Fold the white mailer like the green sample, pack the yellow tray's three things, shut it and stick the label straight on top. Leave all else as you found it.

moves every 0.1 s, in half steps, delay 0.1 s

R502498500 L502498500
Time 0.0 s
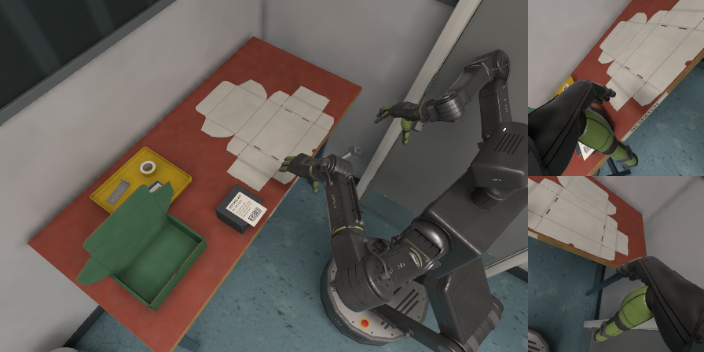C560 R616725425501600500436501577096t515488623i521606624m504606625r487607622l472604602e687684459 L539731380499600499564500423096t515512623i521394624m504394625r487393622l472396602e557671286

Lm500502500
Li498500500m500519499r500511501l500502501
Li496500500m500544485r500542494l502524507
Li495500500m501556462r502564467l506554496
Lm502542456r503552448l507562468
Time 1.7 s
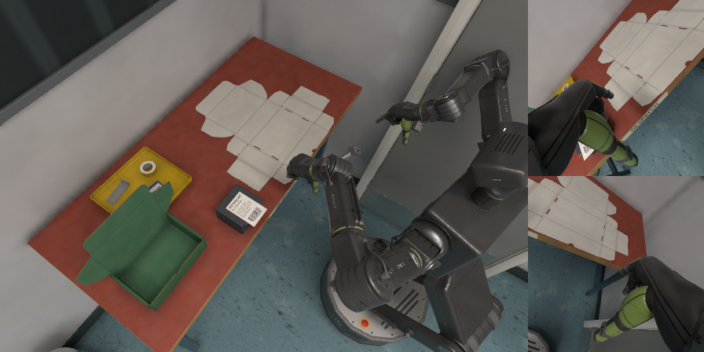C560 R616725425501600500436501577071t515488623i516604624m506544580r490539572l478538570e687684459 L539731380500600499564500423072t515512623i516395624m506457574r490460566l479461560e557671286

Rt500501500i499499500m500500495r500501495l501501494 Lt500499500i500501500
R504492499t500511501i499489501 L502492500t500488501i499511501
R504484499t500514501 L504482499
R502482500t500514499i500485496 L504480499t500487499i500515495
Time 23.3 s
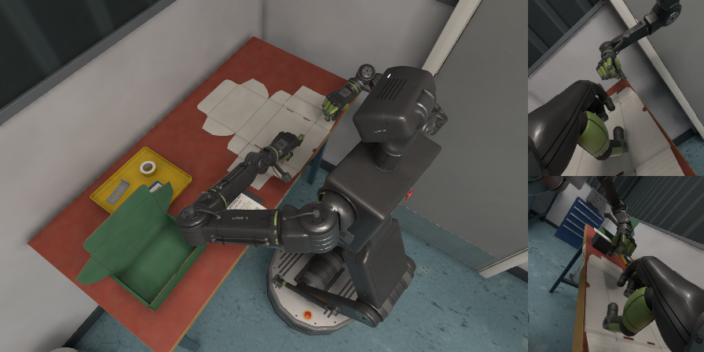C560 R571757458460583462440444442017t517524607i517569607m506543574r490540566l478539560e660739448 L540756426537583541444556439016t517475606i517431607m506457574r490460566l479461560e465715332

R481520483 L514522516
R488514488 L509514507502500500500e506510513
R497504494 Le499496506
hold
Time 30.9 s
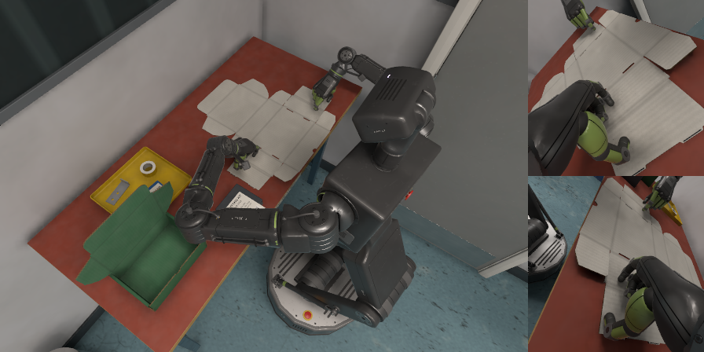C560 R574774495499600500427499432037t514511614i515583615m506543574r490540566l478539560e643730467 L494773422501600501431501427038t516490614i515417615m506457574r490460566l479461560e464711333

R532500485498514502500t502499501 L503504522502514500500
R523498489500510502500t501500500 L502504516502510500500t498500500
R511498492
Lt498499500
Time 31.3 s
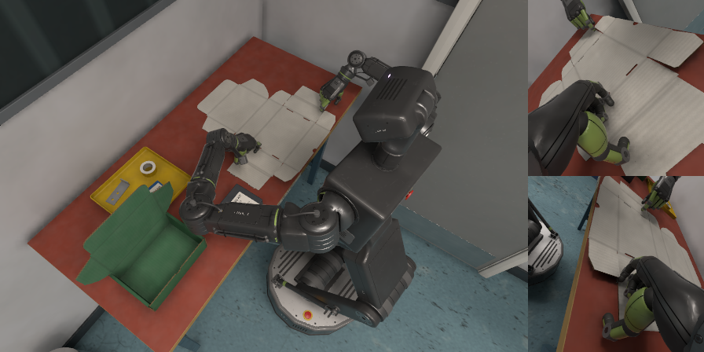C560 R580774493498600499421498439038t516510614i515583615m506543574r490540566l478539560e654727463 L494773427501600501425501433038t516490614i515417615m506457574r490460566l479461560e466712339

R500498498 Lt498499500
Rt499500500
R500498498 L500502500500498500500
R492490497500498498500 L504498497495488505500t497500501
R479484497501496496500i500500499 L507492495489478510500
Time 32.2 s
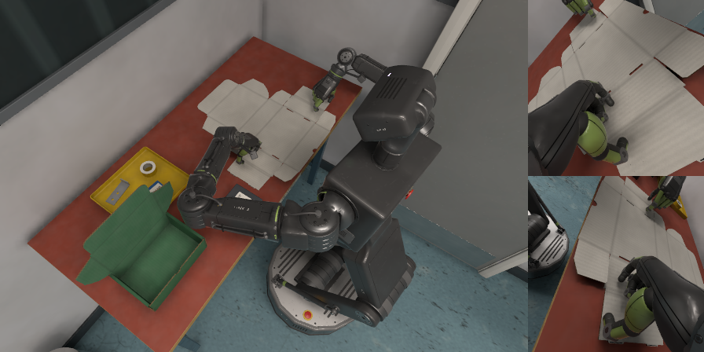C560 R571772493507600506427509433038t515510614i515583614m506543574r490540566l478539560e643729468 L495773426494600492438490422037t514489614i515417615m506457574r490460566l479461560e465706341

R492510497
R499510496
R509506495500502500500 L500508500498504502500
R517506493500506500500 L501508506498508502500
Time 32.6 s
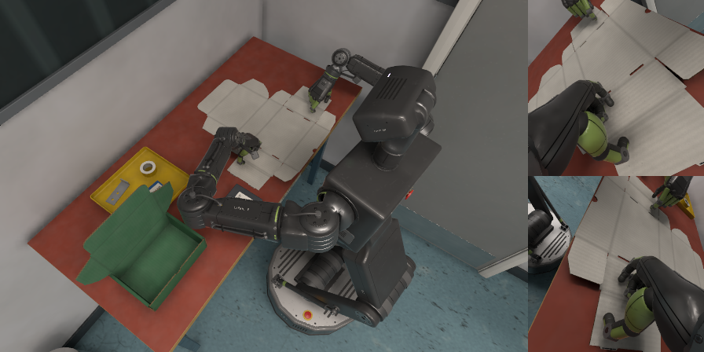C560 R570773493507599508428510432038t515510614i515583614m506543574r490540566l478539560e642730468 L495773426494600493438491422037t515489614i515418614m506457574r490460566l479461560e465706341

R529506490500512498500 L502506514498512500500i499498501
R540506484500514498500 L503506520498514500500i499496502
R544506482500516498500 L506506525500516502500i499494502
R542506484500514498500 L508504525500516502500i499492502
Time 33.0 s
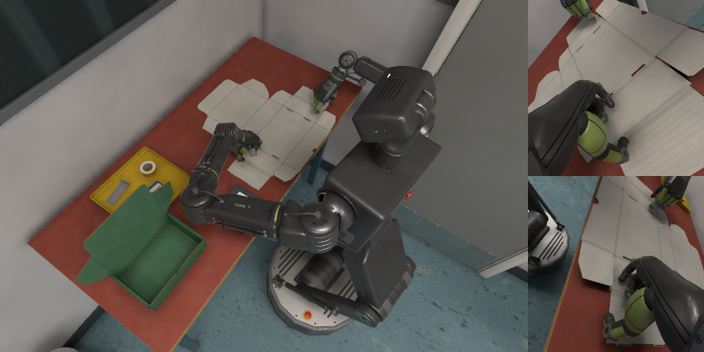C560 R575773491507600506422510438038t515510614i514584614m506543574r490540566l478539560e649727466 L496773430493600493431490428035t515489614i516422614m506457574r490460566l479461560e466708345

R534506485500512498500 L507504521498512500500i498491502
R525506488502508498500i502499501 L504506516498508500500i498490502
R515506492
Ri502497501 L500506500500502502500i499491502
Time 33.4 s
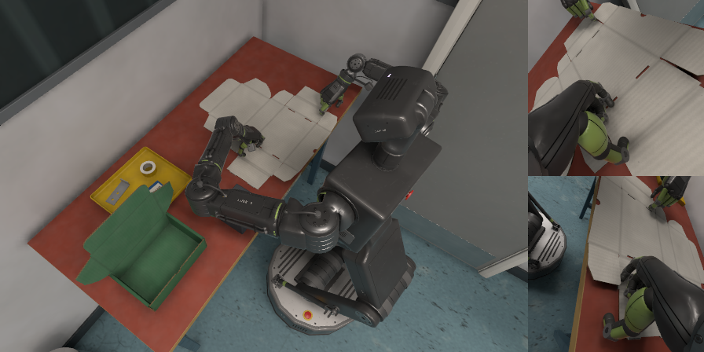C560 R581773488507600506417510445039t515510614i515585614m506543574r490540566l478539560e658722463 L497773434493600493426491433037t515489614i515419614m506457574r490460566l479461560e468709351

Li499491502
hold
Ri501497501 L502504498i498490501
Ri501496501 L505488495
L515470492
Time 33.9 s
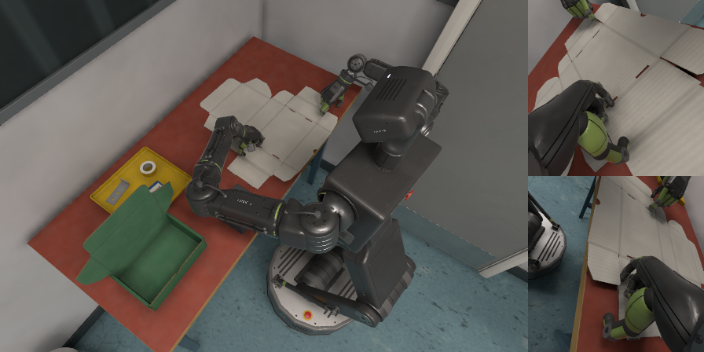C560 R581773488508600506417510445038t515510614i515584614m506543574r490540566l478539560e658722463 L497773434493600494426491434038t515489614i515416615m506457574r490460566l479461560e468708351

Ri501498502 L544466482496494503500i500499500e491468493
R508506497 L572476469495488505500i501506500
L589488461495484505500i501507499
L595492460495484505500i501505499
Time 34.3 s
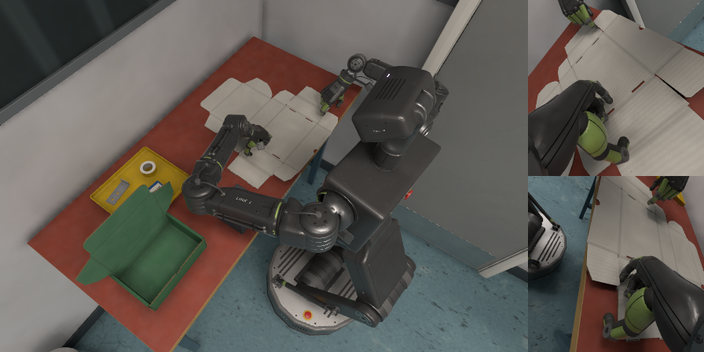C560 R581773488507600506417509445038t515510614i515583615m506543574r490540566l478539560e658722463 L508768430491599491430487430039t515489614i514413616m506457574r490460566l479461560e467702350

L595494460494484503500
L595494460492484503500
Ri500497501 L591498460492484503500
L586502465494484503500e518498540
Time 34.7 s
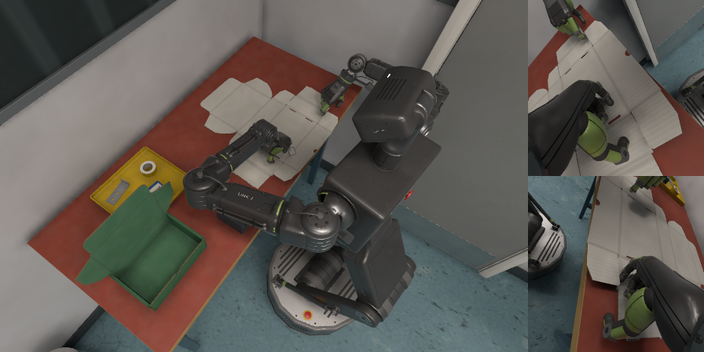C560 R581773488507600506417509445038t515510614i515583615m506543574r490540566l478539560e658722463 L528767421489598486439482423038t515489614i515416615m506457574r490460566l479461560e469701356

L560514471
L534522481498496500500
R500500498i501497500 L515524490
R495494497 L505520495500498500500
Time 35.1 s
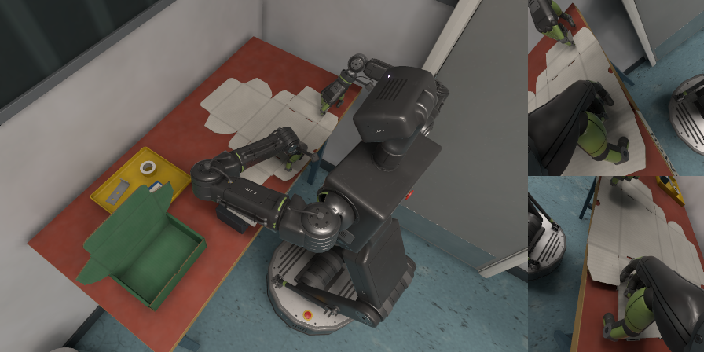C560 R581773488507600506417509445038t515510614i515583615m506543574r490540566l478539560e658722463 L539770416488598483444479420038t515489614i515416615m506457574r490460566l479461560e471703360

R499492494502504498500i501498500
R509494491500506500500i500501500 L499502496
R518496487500508500500
R522496485500510500500i499502499 Li500499501
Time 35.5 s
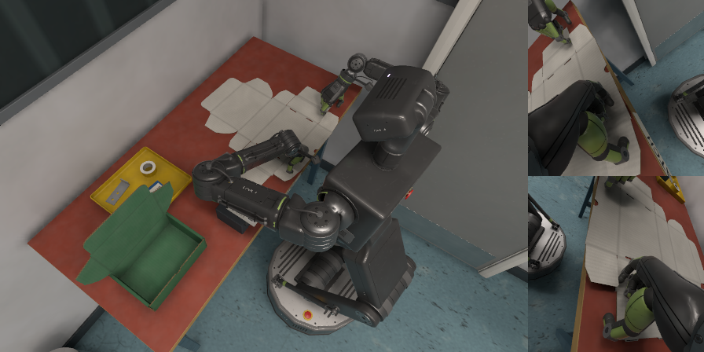C560 R581773488509599506416510447037t515510614i516581615m506543574r490540566l478539560e659721463 L539772416489598483445480419037t515489614i515417614m506457574r490460566l479461560e471704360

R524498484500510500500
R524498482500510500500e529466490
R520498485500510500500e523472491
R516496488500508500500i501500500e519482489
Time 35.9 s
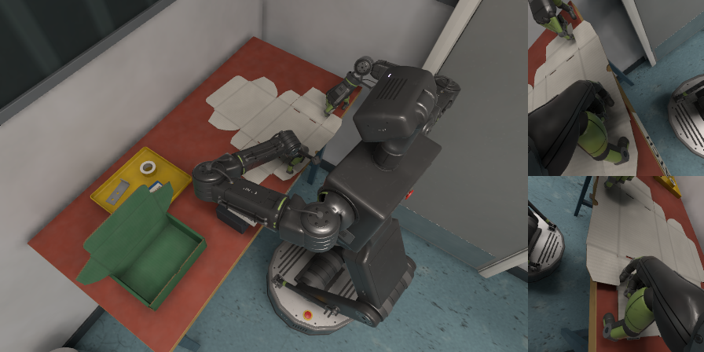C560 R586773485509599505412510453038t515510614i514584615m506543574r490540566l478539560e666715460 L540772416489598483445480419037t515489614i515418615m506457574r490460566l479461560e471704360

R511496490e513494490 Li499498501
R507498493502502500500e505502493
Ri500499500e501506496 Li499497501
hold
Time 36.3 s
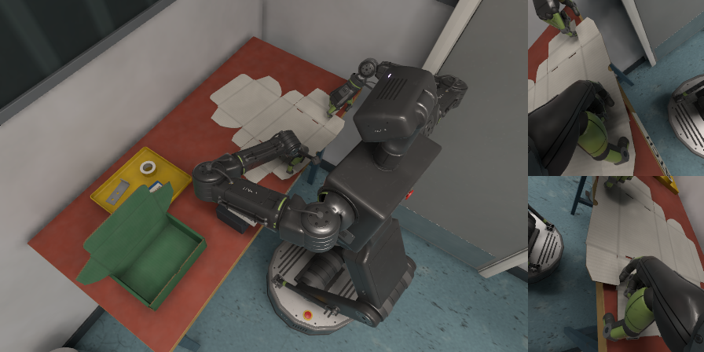C560 R588772483509599505410511457038t515510614i515584615m506543574r490540566l478539560e669713458 L540772416489598483445480419037t515489614i515418615m506457574r490460566l479461560e471704360

hold
R501482494496494503500t502510493i502488493 L487484492504502497500t502490492i502510493
R500468488495488507500t502512493 L473468484509504493500t502488492i502511493
R501468482492480511500i502490494 L456468472518508487500
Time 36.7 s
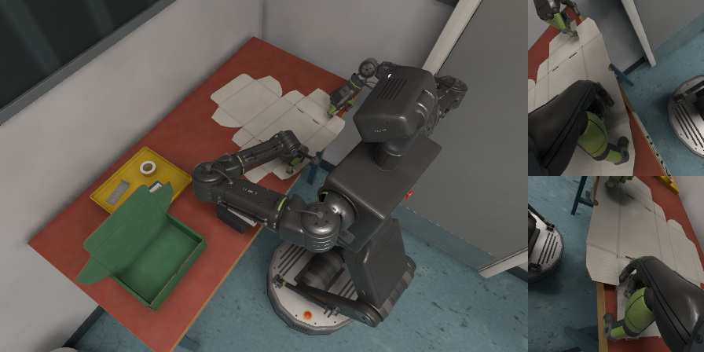C560 R589771483508600504411509455035t515513613i515581613m506543574r490540566l478539560e669713458 L539771416489598484444481419034t515487613i515419614m506457574r490460566l479461560e470704358

R503478477490474516500t501506497i501495498 L442478462526510482500t500497498i500501498
R501486480488472518500t500500499i501492498m500500499r500500499l501500499 L435486457527512478500t500496499i500504498m500500499r500500499l500500499
R501494482488472516500t500498500i500499500m500501500r500500499l501500500 L438490461525512480500t500499500i500502500m500499500r500501500l500501500e481494380
R502506484490476514500t500501500m500500501r501500500 L456508474520508485500t500499500m500500501r500501500l500501500e492500418
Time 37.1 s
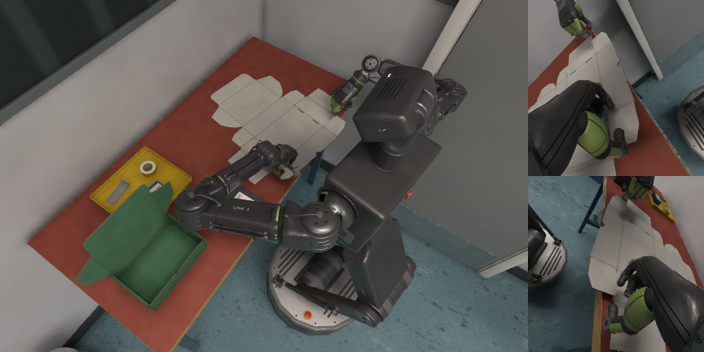C560 R588767478496600496422495438018t517522606i518567607m506543574r490540566l479539559e668717457 L526766408504600503436505423019t517477606i517429607m506457574r490460566l479461559e462702329

R502518486492482511500m500500501r500500501 L476528487513504492500t501496499i501505499m500500499r500500499l500500499
R503528492495490507500 L491540495t501488496i502512495m500500497r500500497l501500498
R501530496 L498534500t501500500i500499500m500500499r500499500l500499500
R499520496 L502522498t500503501m500500501l500500501
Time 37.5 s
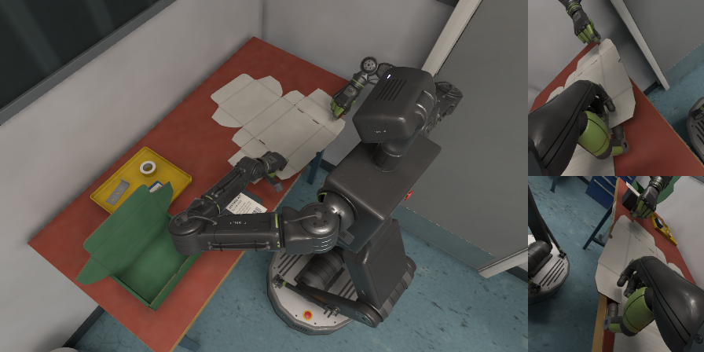C560 R588770476490599490429486430018t517524606i517570607m506544575r490540566l479539560e667720457 L522771406509599511435514426011t517472605i518435606m506456573r490460565l479461558e462705323

Li499493503
R499498496 Lr500500501
Lm500500501
R499498496 L502498500
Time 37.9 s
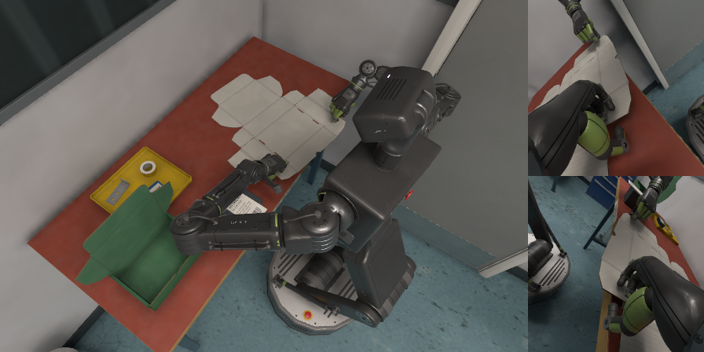C560 R588773476490599490430486430018t517524606i517570607m506544575r490540566l479539560e666721456 L522774406509599511435514426016t517475606i517431608m506456574r490460566l478461559e462707324

R494496489 L509496507
R491494479e502492502 L516496512
R489496479e500494502 L516498514
R490498485 L514498512
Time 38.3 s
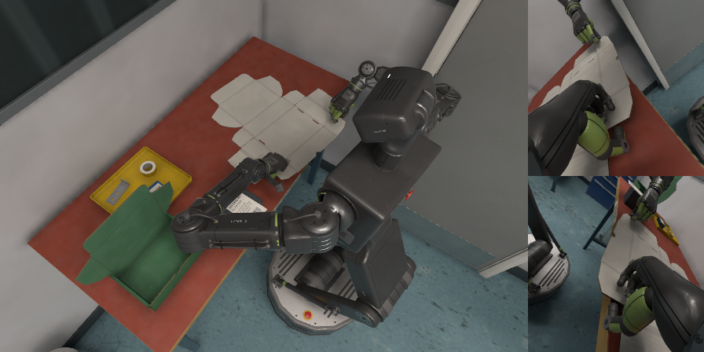C560 R587773474490599490430486430018t517524606i517570607m506544575r490540566l479539560e667721456 L524773408509599511435514426016t517475606i517431608m506456574r490460566l478461559e463707326

R490494487 L509494507
R492490487t500501500 L509486505
R492486487 L509478507
R490482487 L511474506
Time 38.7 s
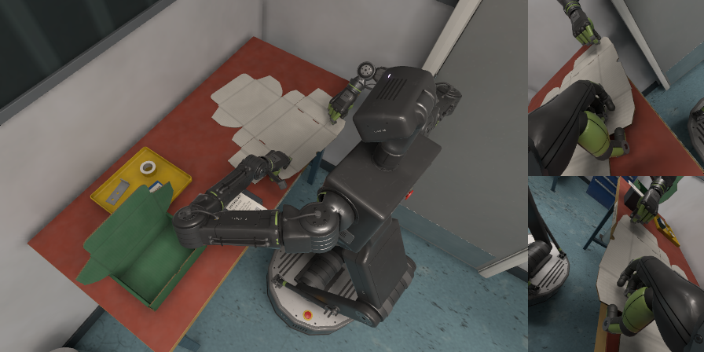C560 R585772472490599491429487430020t517522607i517570607m506544575r490540566l479539560e667720456 L525773410509599510435513426019t517477607i517431608m506456574r490460566l478461559e463707329

R490478485t500504498 L511472508
R487476482t500505498 L514472510
R485474480496500503500t500506498 L516470514503502495500t500497499
R480470477493500507500 L521468517507502493500t499496499
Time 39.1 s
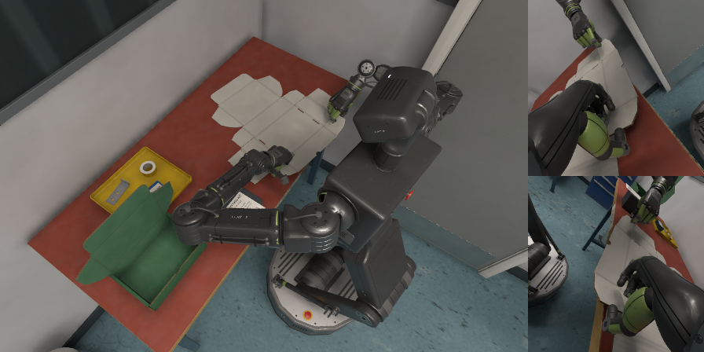C560 R584767470490599491429487430020t517522606i517570607m506544575r490540566l479539560e667718457 L527766412509599511435514426019t517477607i517431608m506456574r490460566l478461559e463705331

R478472473488500512500t500506499 L521470521512500488500t499496499
R478474473482500517500t500506499 L523472521518500483500
R478478473479500521500t500505500 L521478521521500481500
R476478473477500524500 L521480521525500478500e503520492
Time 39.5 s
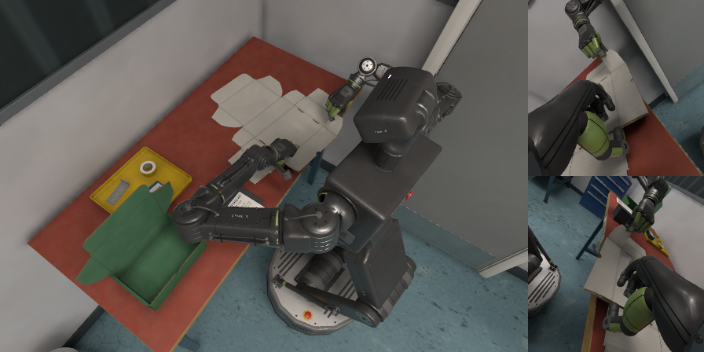C560 R580761466483597483431476432016t517526605i517570607m506544575r490540566l479539560e666721457 L531760416516597518435525428017t516475605i517431608m506456574r490460566l478461559e463706331

R478480473475500526500 L523482521527500476500
R478486473475500526500t500500501 L523486521527500476500
R478492471479500521500e488536484 L524494523523498480500
R476500471484500516500t500499501e488528488 L524500523518498485500t501500500
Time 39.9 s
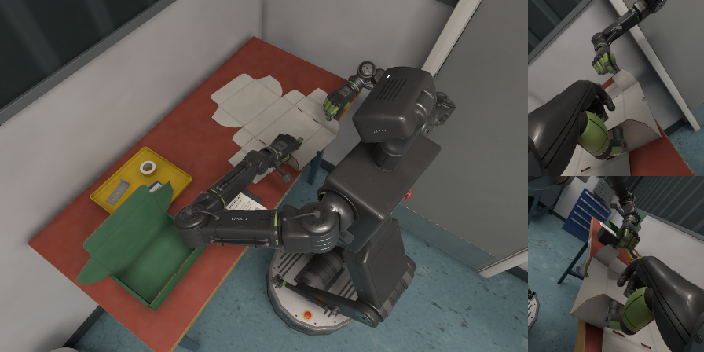C560 R573757459464586465438450440015t517527606i517570607m506544575r490540566l479539560e664732452 L538756423534586537442550436015t516474606i517431608m506456574r490460566l478461559e464713330

R478512477491500509500t500499500 L519512519511500490500
R481522481t500499500 L516522516
R483526482t500498500 L514526516t501501501
R483526482 L516526514t500501501
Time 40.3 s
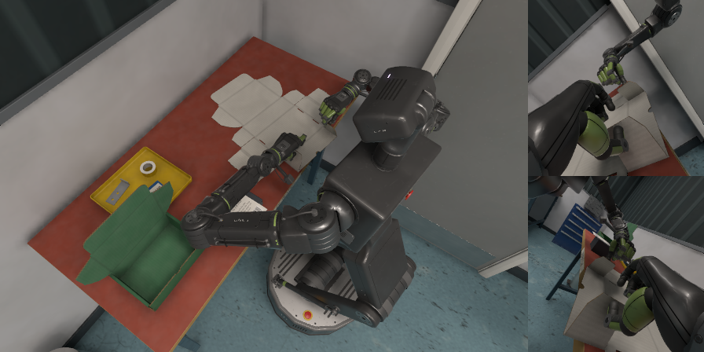C560 R569760455459582460441443443016t517526606i517570607m506544575r490540566l479539560e662735450 L542759427539582543445558439015t517474606i517431608m506456574r490460566l478461559e466719333

R485528482 L516528512t500502501
R485528482t500498501 L514530512e516532512
R488530484 L512530510e517536508
R490528485 L509528509e515528508
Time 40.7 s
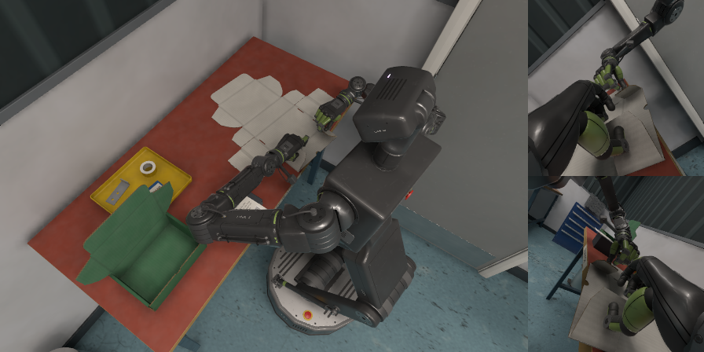C560 R565767452459582460441443443017t517525606i517570607m506544575r490540566l479539560e659740448 L545766431539582543445557439017t517475606i517431608m506456574r490460566l478461559e470726337

R495518491 L507518503e509514505
R497500496 L502500498e502504502
R502470500 L497468494e495496491
R507438503 L492436489t500501500e489486483
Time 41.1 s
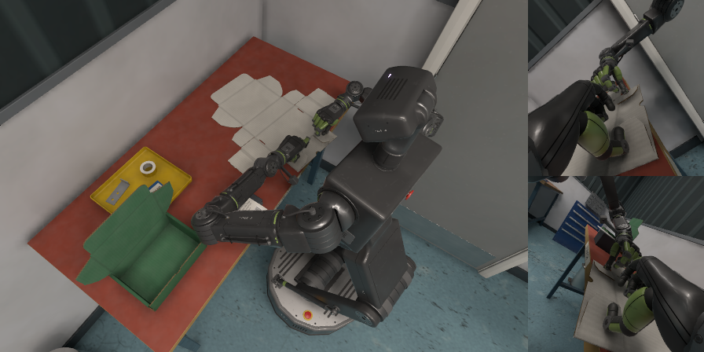C560 R565769451460582460441443442018t517524607i517570607m506544575r490540566l479539560e659740449 L546768432538582542445557439017t517476607i517431608m506456574r490460566l478461559e471727337

R512418510 L486418486e483470480
R513418522 L475418483t499500500e479458479
R515430546t500501499 L453430483t500499500
R516446570 L428446480500500500500
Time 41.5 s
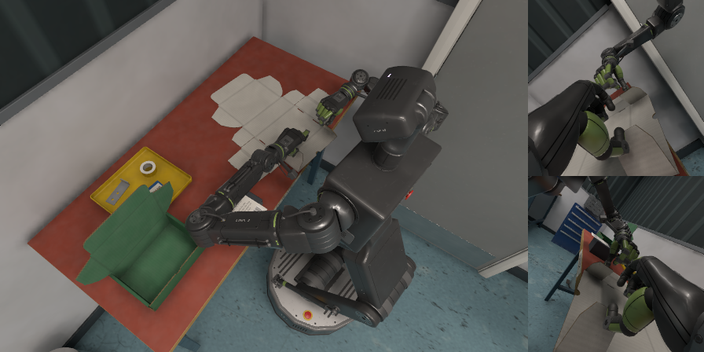C560 R566755454459582460441443443018t517524607i517570607m506544575r490540566l479539560e661734452 L543754430538582543445557439018t517477607i517431608m506456574r490460566l478461559e468722334

R520468584505500493500 L413468472495500505500
R525488587512500488500 L410488467487500510500
R531504586518500483500 L414506462482500515500
R532516584521500479500e481464535 L415518460479500519500e489464467
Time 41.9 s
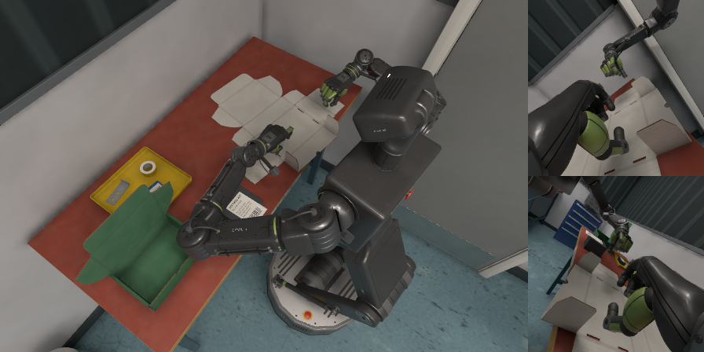C560 R571748471463585464439448440017t517524606i517570607m506544575r490540566l479539560e658728460 L525747424535585539444552436017t517476607i517431608m506456574r490460566l478461559e465717322

R534520584521500477500e477468534 L413522460477500522500e490462473
R535520586521500479500 L413522460477500522500e495472479
R533522586523500478500 L413522460477502520500e495474482
R530526581523500478500 L416526462479500519500
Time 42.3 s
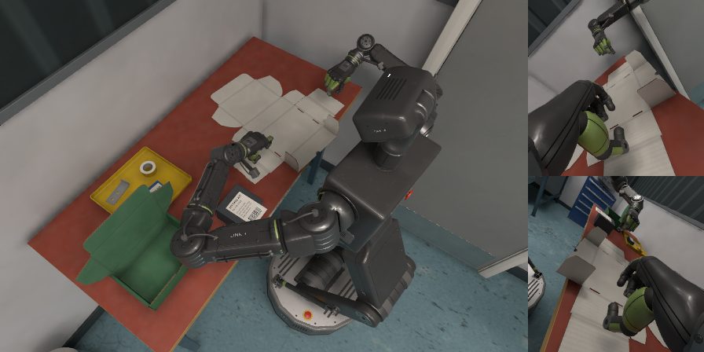C560 R580753494478595479432470434017t517524606i517570607m506544575r490540566l479539560e651722468 L504752415520595522437530429017t517476607i517431608m506456574r490460566l478461559e463708314

R522540566517500481500 L431542472482500517500
R511556547512500486500 L449560483488500512500
R500570526 L471570496
R494570511 L486570504498500502500
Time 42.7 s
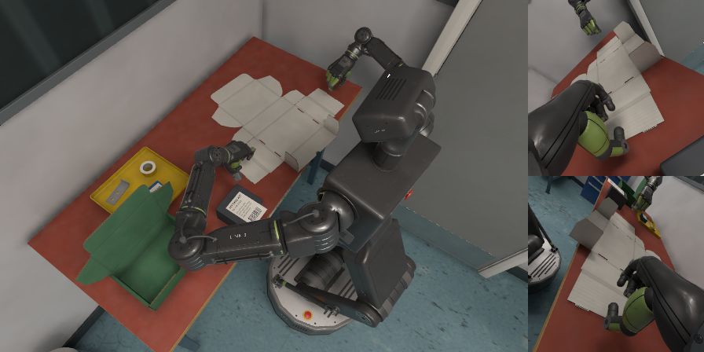C560 R584763508490599489429485431017t517524606i517570607m506544575r490540566l479539560e643724471 L490763409510599511434515426017t517476607i517431608m506456574r490460566l478461559e464710314

R492556503 L497558505
R494540499 L500540502e502510512
R497526496 L502526498e501506508
R499518496502500500500 L500518498
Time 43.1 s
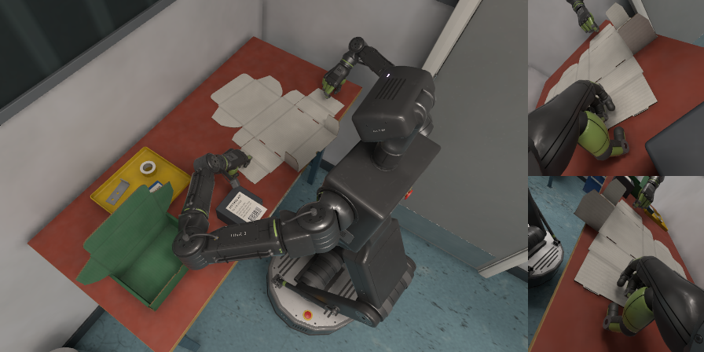C560 R583774509490599490429486431017t517524606i517570607m506544575r490540566l479539560e640727470 L489774411510599510434514426017t517476607i517431608m506456574r490460566l478461559e464714317

L502510498
Rt500500501
R497502496
hold
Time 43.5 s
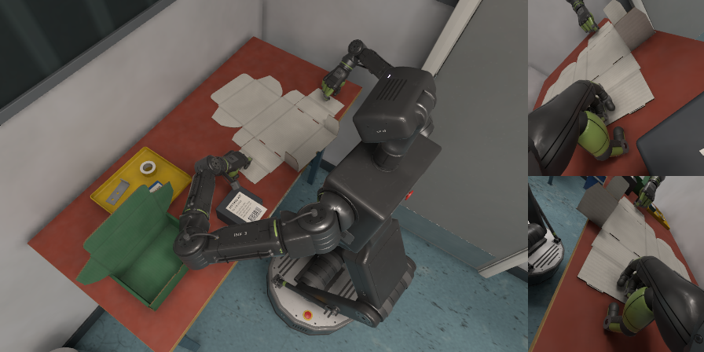C560 R583776509490599491429487431017t517525606i517570607m506544575r490540566l479539560e640728470 L489776411509599511434514426017t517476606i517431608m506456574r490460566l478461559e465715317

L502504500
R495502495 L507504503
R493502491 L509504507t500500501
R490502489t500499501 L514504510
R490502487t500499502 L514502510
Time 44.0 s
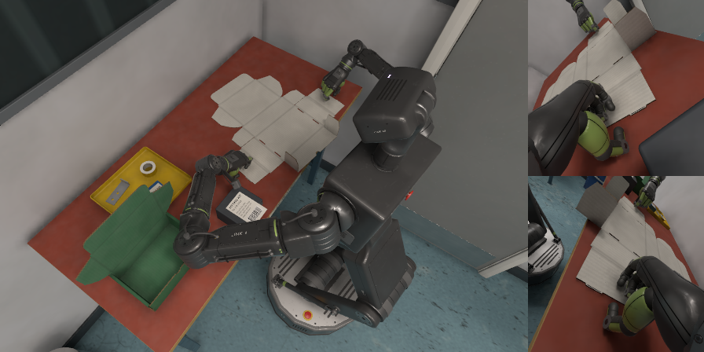C560 R582776508491599491429487431017t517524606i517570607m506544575r490540566l479539560e640728470 L490776412509599511434514426017t517476606i517431608m506456574r490460566l478461559e465715318

R488502486 L516502512
R485500482 L518500512t500500502
R488492484 L513492508
R492484487t500502500 L511484506
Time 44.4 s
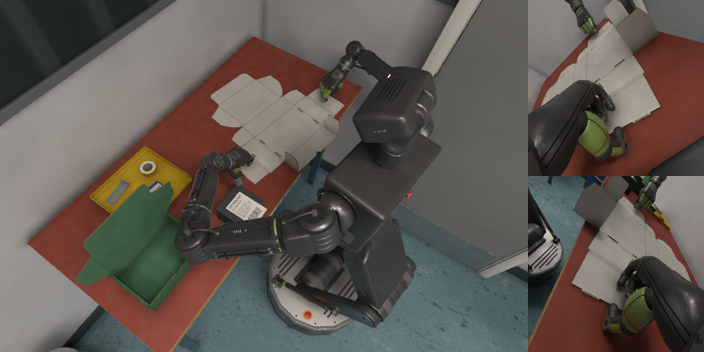C560 R581776507491599491429487431019t517523607i517570607m506544575r490540566l479539560e640728470 L492776414509599510434514426018t517476606i517431608m506456574r490460566l478461559e464715320

R492474487 L511474506
R490464485 L513464506t500496498
R487462482t500507497 L516460510t500494497
R485464480t500508495 L518462514t500493496
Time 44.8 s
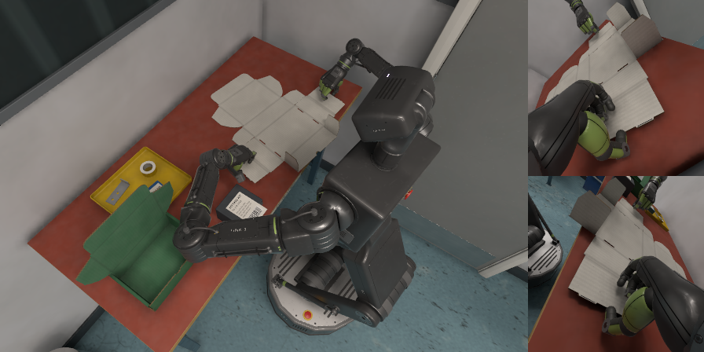C560 R579771505491599491429487431023t517519610i517570607m506544575r490540566l479539560e642727470 L493771415509599510434514426022t517481610i517431608m506456574r490460566l478461559e464712321

R483470478t501510495 L520466515t500491495
R478474477t501510495 L523470517t500490495
R478478475t501511496 L525476519t500489495
R476482473t501511497 L526480523t500489496e498488527
